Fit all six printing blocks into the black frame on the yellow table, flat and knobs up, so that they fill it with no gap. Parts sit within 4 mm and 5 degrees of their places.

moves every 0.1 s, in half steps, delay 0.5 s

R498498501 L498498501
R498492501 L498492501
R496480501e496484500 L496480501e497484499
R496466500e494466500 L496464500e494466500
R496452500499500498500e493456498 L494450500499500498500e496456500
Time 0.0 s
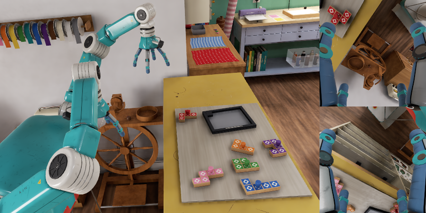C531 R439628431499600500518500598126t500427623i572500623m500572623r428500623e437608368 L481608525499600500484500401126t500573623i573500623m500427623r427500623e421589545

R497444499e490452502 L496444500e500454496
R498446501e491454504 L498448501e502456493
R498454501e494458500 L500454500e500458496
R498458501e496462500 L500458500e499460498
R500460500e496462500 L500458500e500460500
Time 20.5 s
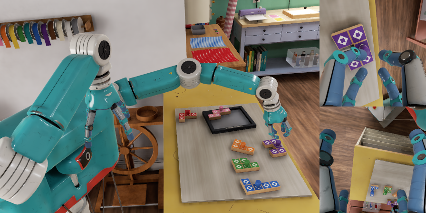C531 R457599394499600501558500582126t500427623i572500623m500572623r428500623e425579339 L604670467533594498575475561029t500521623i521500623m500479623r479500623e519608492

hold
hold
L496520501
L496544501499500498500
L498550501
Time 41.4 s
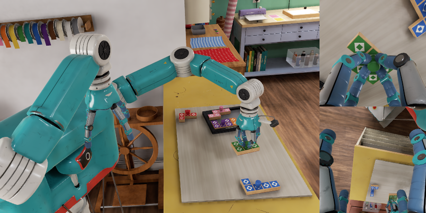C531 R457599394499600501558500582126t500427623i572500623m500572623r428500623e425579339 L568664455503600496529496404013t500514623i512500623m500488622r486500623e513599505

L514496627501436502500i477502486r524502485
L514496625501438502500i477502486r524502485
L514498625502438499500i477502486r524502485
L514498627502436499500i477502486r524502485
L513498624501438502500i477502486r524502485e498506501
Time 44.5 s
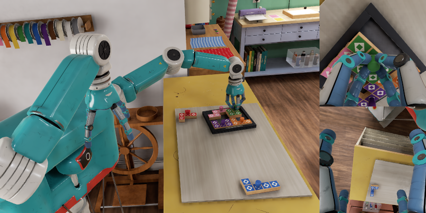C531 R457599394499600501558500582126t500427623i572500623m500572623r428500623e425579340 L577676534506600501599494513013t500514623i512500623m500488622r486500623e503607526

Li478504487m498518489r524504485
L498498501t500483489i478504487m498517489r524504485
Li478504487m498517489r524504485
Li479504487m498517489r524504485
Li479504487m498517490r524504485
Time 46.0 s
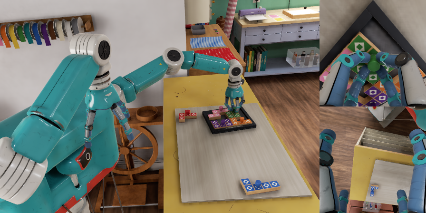C531 R457599394499600501558500582126t500427623i572500623m500572623r428500623e425579340 L576679534506600501599494512017t500517623i515500624m500486622r484500624e503608527

L499458496499502498500t500503500i503500500m500496501r497500500
L497452480499508498500
L496454461498514501500
L495464436498524501500
L492476411498534501500
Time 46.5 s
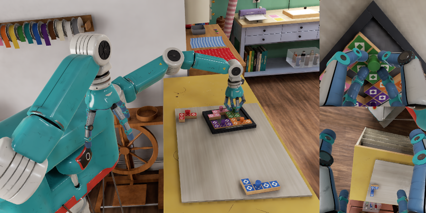C531 R457599394499600501558500582126t500427623i572500623m500572623r428500623e425579340 L576679534506600501599494512023t500519623i519500623m500482622r481500623e503608527

L490484390497542499500
L488490380497546499500
L490494378497548499500e514488475
L489496376497548497500
L489496376497548497500
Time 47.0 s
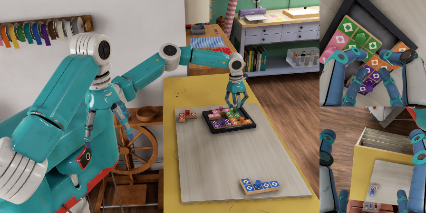C531 R457599394499600501558500582126t500427623i572500623m500572623r428500623e425579340 L576668524506600499600494499030t500522623i521500623m500479623r478500623e501603528

L488498378497548497500
L490498378497548497500
L489496376496548495500
L489496376496548495500e527500442
L487498376496548495500e528498434
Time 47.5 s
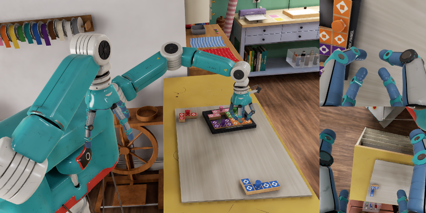C531 R457599394499600501558500582126t500427623i572500623m500572623r428500623e425579340 L573667491506600494590492457030t500522623i521500623m500479623r478500623e504601523

L489498376495548493500
L489498376495546493500
L490500378497546493500
L490502384497544493500
L491504403497538493500
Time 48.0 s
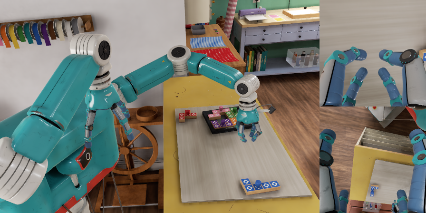C531 R457599394499600501558500582126t500427623i572500623m500572623r428500623e425579340 L571667457506599488562487422030t500522623i521500623m500479623r478500623e511601510

L491506426498530494500
L494506455497518497500
L496504478497508499500
L499500492
hold
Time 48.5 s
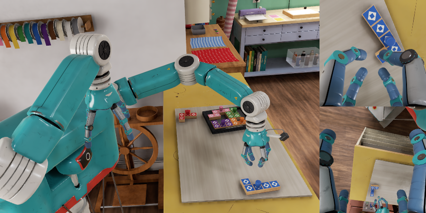C531 R457599394499600501558500582126t500427623i572500623m500572623r428500623e425579340 L568668422505598483520482404030t500522623i521500623m500479623r478500623e518604486

hold
hold
hold
hold
L498496501
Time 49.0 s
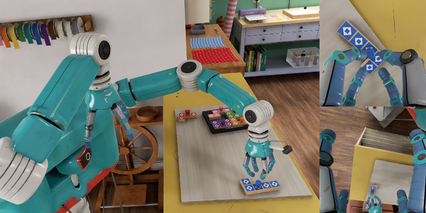C531 R457599394499600501558500582126t500427623i572500623m500572623r428500623e425579340 L568669416505598481511481402030t500522623i521500623m500479623r478500623e519606481

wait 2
L498520501501502497500
L501542502
L501550502
L501540502t500497500i496500500m500504500r504500500
L498526501t500496500i495500500m500505500r505500500
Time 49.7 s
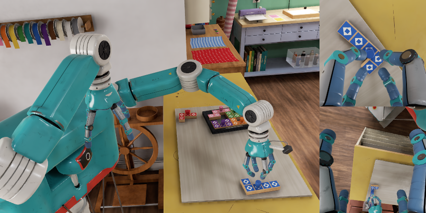C531 R457599394499600501558500582126t500427623i572500623m500572623r428500623e425579340 L568669416505598481511481403030t500522623i521500623m500479623r478500623e519606481

L498512501i495500500m500505500r505500500
L498502501t500496501i495500500m500505500r505500500
Lt500496501i495500500m500505500r505500500
Lt500495500i495500500m500506500r505500500
Lt500494500m500501500r501500500
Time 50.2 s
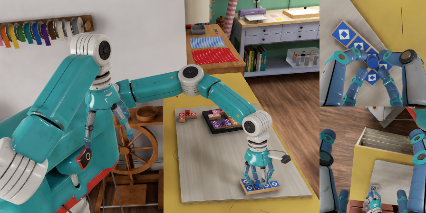C531 R457599394499600501558500582126t500427623i572500623m500572623r428500623e425579340 L568680416506598482510481402027t500520623i520500623m500480623r480500623e520610480

L498498501t500495498i494500497m500507497r507500497
Lt500490494i485500491m500516491r516500491
Lt500485490i478500485m500524485r523500485
Lt500484490i478500486m500523485r523500485
L498490501t500485491r522500486
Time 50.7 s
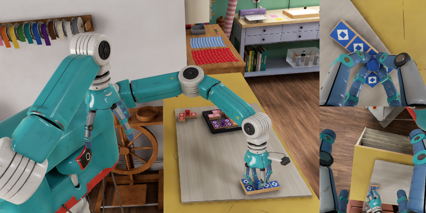C531 R457599394499600501558500582126t500427623i572500623m500572623r428500623e425579340 L568681416506598482510481402016t500515624i514500624m500485624r485500624e520611480

L498480501m500522486
L498462501e496478501
L498440501e494468502
L499432509500496500500
L504436522500490500500
L511454545500482500500
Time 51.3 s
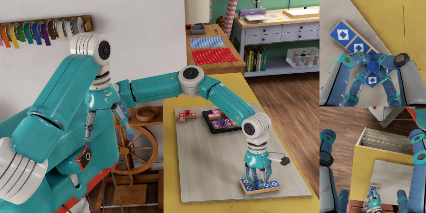C531 R457599394499600501558500582126t500427623i572500623m500572623r428500623e425579340 L568680416506598482510481402013t500514623i513500623m500487623r486500623e520610480

L516470569500472500500
L520486591501462502500
L522494609501454502500
L525496615501452502500
L523496617499452503500
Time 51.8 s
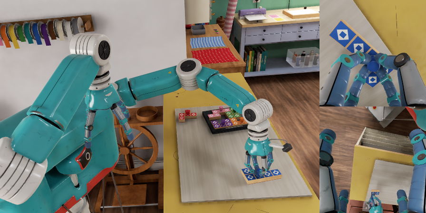C531 R457599394499600501558500582126t500427623i572500623m500572623r428500623e425579339 L568667418507598482514481403013t500514623i513500623m500487623r486500623e519604482

L522496618501452502500e478492560
L522498618501452502500e476492554
L519496617501452502500
L518498620501452502500
L518498620503452501500
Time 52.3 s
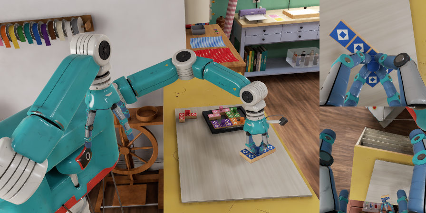C531 R457599394499600501558500582126t500427623i572500623m500572623r428500623e425579339 L574664442512598486547482414013t500514623i512500623m500487623r486500623e515601499

L516496620503452501500
L513496619501454502500
L513498617501454502500
L511498618501452502500
L510498620503452503500
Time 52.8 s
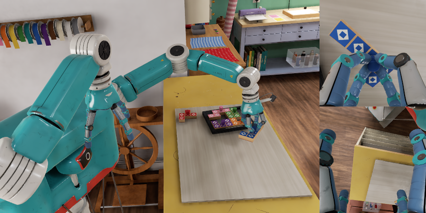C531 R457599394499600501558500582126t500427623i572500623m500572623r428500623e425579339 L580664474515599492580483443013t500514623i512500623m500487623r486500623e509600514

L507498609503458503500
L506502590503466501500
L503508563500476500500
L501514536500486500500
L501522515
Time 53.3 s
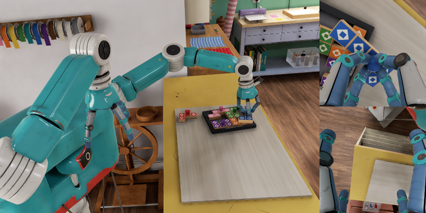C531 R457599394499600501558500582126t500427623i572500623m500572623r428500623e425579339 L584664506515599500597485483013t500514623i512500623m500487623r486500623e505602522

L500534504502498499500
L498534501
L498518501
L500506500
hold
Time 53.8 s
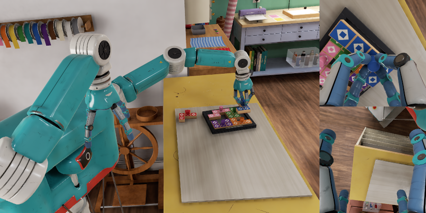C531 R457599394499600501558500582126t500427623i572500623m500572623r428500623e425579339 L585666527513599504599486510013t500514623i513500623m500487623r486500623e506605522

hold
hold
L496496501
L496500501499500496500
L496504501
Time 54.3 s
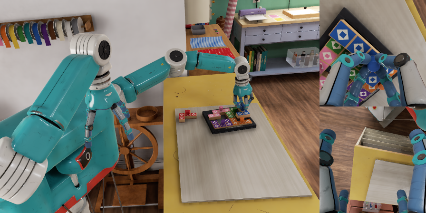C531 R457599394499600501558500582126t500427623i572500623m500572623r428500623e425579339 L585673528513599505598486511013t500514623i513500623m500487623r486500623e507608522

L498508501
L497508499e502496495
L495506498
L494504496
L496506500
L498508501i479500487m499522486
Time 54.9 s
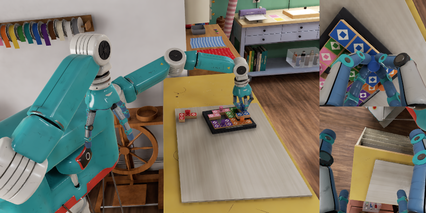C531 R457599394499600501558500582126t500427623i572500623m500572623r428500623e425579339 L585674528515599505598484511013t500514623i513500623m500487623r486500623e506608523

L498510501m499521486
L499510503m499521486
L499508503m499522486
L498506501m499521486
Lm499521487
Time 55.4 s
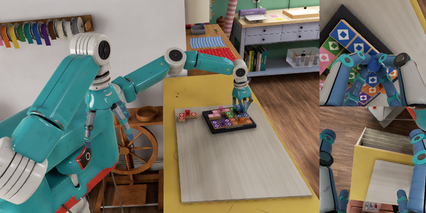C531 R457599394499600501558500582126t500427623i572500623m500572623r428500623e425579340 L584676528515599505598484511013t500514623i513500623m500487623r487500623e506607523

L498498501m499521487
Lm499521486
Lm499521486
Lm499521487
Lt500487493i482500490m499519489r519500489
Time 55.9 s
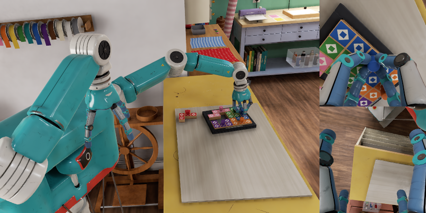C531 R457599394499600501558500582126t500427623i572500623m500572623r428500623e425579340 L584679528515599505598485511013t500514623i513500623m500487623r486500623e506608523

Lt500494497i492500496m499508496r508500496
Lt500501500i501500500m500499500r499500500
Lt500502500i502500500m500498500r499500500
Lt500503500i503500500m500497500r498500500
Lt500503500i503500500m500497500r497500500
hold
L500498500i503500500m500497500
hold
L498482501i502500500r499500500
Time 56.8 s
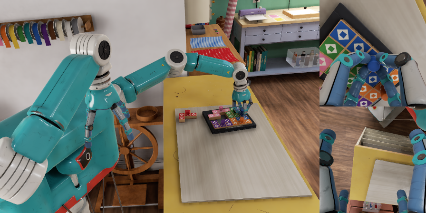C531 R457599394499600501558500582126t500427623i572500623m500572623r428500623e425579340 L584679528515599505598485511017t500516623i514500623m500485623r484500623e506608523

L496462501t500502500i503500500m500497500r498500500
L486452503498498501500t500503500i503500500m500497500r497500500
L470452505
L445460513499498503500
L419470518498498505500
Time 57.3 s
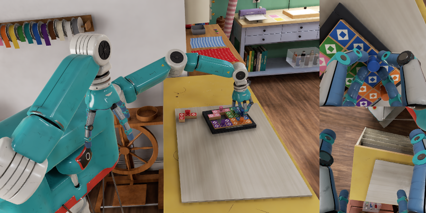C531 R457599394499600501558500582126t500427623i572500623m500572623r428500623e425579340 L584679528515599505598485511024t500519623i518500623m500481623r481500623e506608523

L395480521497498508500
L381488524497496510500
L376494524497496510500
L373498525497496510500
L374500524497498510500e395510549
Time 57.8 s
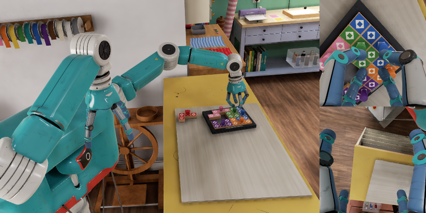C531 R457599394499600501558500582126t500427623i572500623m500572623r428500623e425579340 L576669529514599504598486513030t500522623i521500623m500479623r479500623e499603529

L376502524497498510500e395514540
L390506521497496508500e407508527
L413508518498496507500e425502516
L442508511e454506509
L468506506500500504500
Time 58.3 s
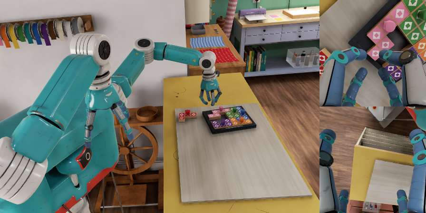C531 R457599394499600501558500582126t500427623i572500623m500572623r428500623e425579340 L541667536506600502598494516030t500522623i521500623m500478623r478500623e468601551

L486502503
L494500502
hold
hold
hold
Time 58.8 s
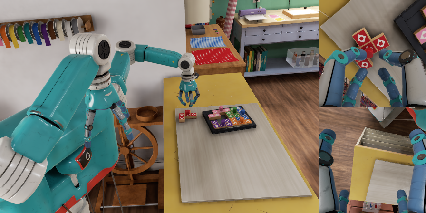C531 R456599394499600501557500582126t500427623i572500623m500572623r428500623e425579340 L521669540501600501598499518030t500522623i521500623m500478623r478500623e451603555

hold
L499498498
L499500498
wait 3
L497518499
L495538498
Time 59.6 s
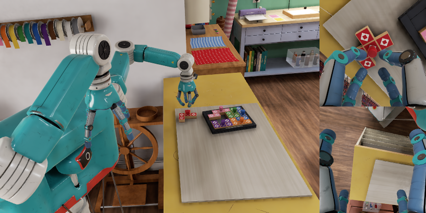C531 R456599394499600501558500582126t500427623i572500623m500572623r428500623e425579339 L520669540500600501598500518030t500522623i521500623m500478623r478500623e450603555

L495544498
L497538499500502500500t500495500i496500500m500504500r505500500
L498526501m500505500
L499512503t500495500i495500500m500505500r505500500
L500502500t500495500i495500500m500505500r506500500
Lt500495500i495500500m500505500r506500500
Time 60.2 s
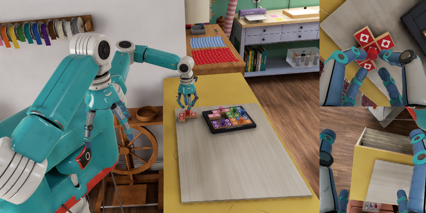C531 R456599394499600501558500582126t500427623i572500623m500572623r428500623e425579339 L519674539500600501598500518030t500522623i521500623m500478623r478500623e451603555

Lt500495500i495500500m500506500r506500500
Lt500499499i499500500m500502499r502500499
Lt500493496i491500495m500510494r511500494
Lt500487493i482500490m500518489r519500489
Lt500483491i477500486m500523486r524500485
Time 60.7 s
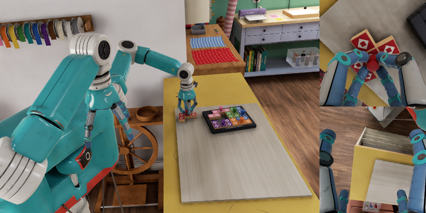C531 R456599394499600501558500582126t500427623i572500623m500572623r428500623e425579339 L519680539500600501598500518019t500516623i517500623m500484623r484500624e452603555

L498488501i478500486
L498474501t500489494i485500492m500516492r516500491e490504502
L498452501e490506502
L500434500
L504436499500510500500m500516491
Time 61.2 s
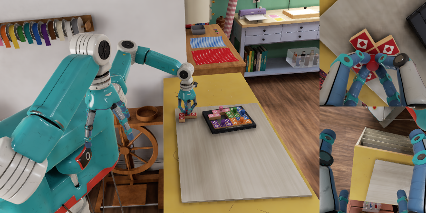C531 R457599394499600501558500582126t500427623i572500623m500572623r428500623e425579339 L519680539500600501598500517013t500513623i514500623m500486623r487500623e452603555

L507448497500522500500t500488493i483500490m500518489r519500489
L517466494501538502500t500486492i481500488m500520488r521500487
L524482491501554502500t500485491i479500487m500522487r523500486e527504498
L529492487500568500500e531506497
L531496486500576500500e535504495
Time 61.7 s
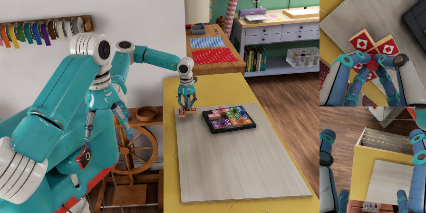C531 R456599394499600501557500582126t500427623i572500623m500572623r428500623e425579340 L519670539500600501599500517013t500513623i514500623m500486623r487500623e450603555

L534498487500580500500e540504493
L535498486500582500500
L534498487500580500500
L533496485500580500500
L533496485500580500500
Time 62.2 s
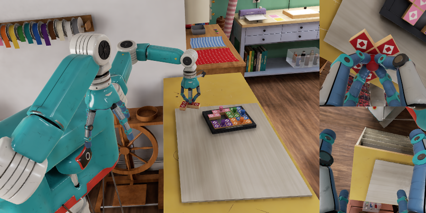C531 R457599394499600501558500582126t500427623i572500623m500572623r428500623e425579339 L524664537500600501597501478012t500513623i513500623m500486623r487500623e454603554

L533498485500582500500e536502488
L533498485500582500500e536506488
L535496485500582500500
L534496487500582500500
L534498487500582500500
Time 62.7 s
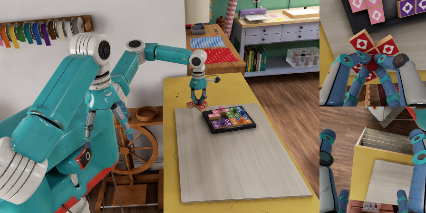C531 R457599394499600501558500582126t500427623i572500623m500572623r428500623e425579339 L533664533499600501556501417012t500513623i513500623m500486623r487500623e464603552

L534498487500580500500
L533496485500580500500
L533496485500580500500
L533498485500580500500
L528502489500568500500
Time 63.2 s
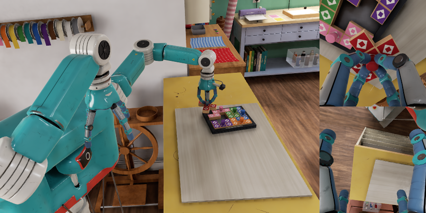C531 R457599394499600501558500582126t500427623i572500623m500572623r428500623e425579339 L543664529499600501484501401012t500513623i513500623m500486623r487500623e474602548

L521506492500554500500
L511510496500534500500
L506516498500518500500
L502528499
L500536500
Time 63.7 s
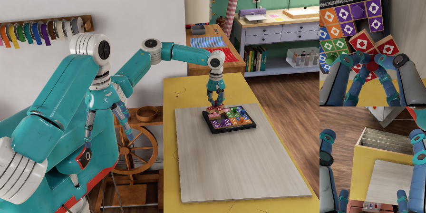C531 R457599394499600501558500582126t500427623i572500623m500572623r428500623e425579339 L552664525499600501422500438012t500513623i513500623m500486623r487500623e483600543

L499526498
L498512501
hold
hold
hold
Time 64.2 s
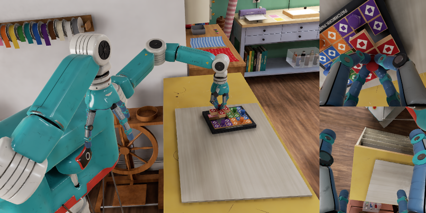C531 R457599394499600501558500582126t500427623i572500623m500572623r428500623e425579339 L555669524499600502407500462012t500513623i513500623m500486623r487500623e487600540

L497498499500502500500
L497502499500506500500
L497506499502508499500
L499508498
L500506500
L501506502
